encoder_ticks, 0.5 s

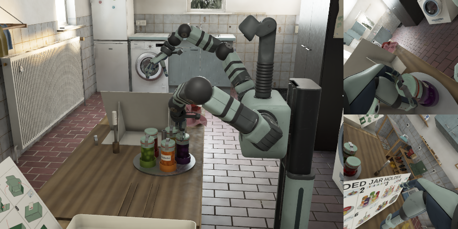R joints 153 44 48 68 71 -40 -88, 525 -351 342, 0 0 -100, 90 43 0, 81, tips 13 -11 103, 20 89 104, 5 90 105, -8 33 56. L joints 129 21 63 115 23 -22 -71, 375 -54 142, -1 -2 -100, 1 100 -2, 42, tips 12 -1 105, 13 -74 105, 5 -38 53, -8 -36 47. Torso joints 635. Base. Camera 277 1408 720, 9 -95 -31, -100 -10 0
3792,2550,2592,2826,2859,1589,1049,81,13,-11,103,20,89,104,5,90,105,-8,33,56,3515,2293,2767,3359,2309,1803,1242,42,12,-1,105,13,-74,105,5,-38,53,-8,-36,47,635,0,0,2048

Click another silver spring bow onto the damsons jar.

3792,2551,2592,2826,2859,1589,1049,81,13,-10,103,20,89,104,5,90,105,-8,33,56,3515,2292,2767,3359,2309,1803,1243,57,12,10,104,12,-85,105,5,-36,58,-8,-34,52,635,0,0,2048
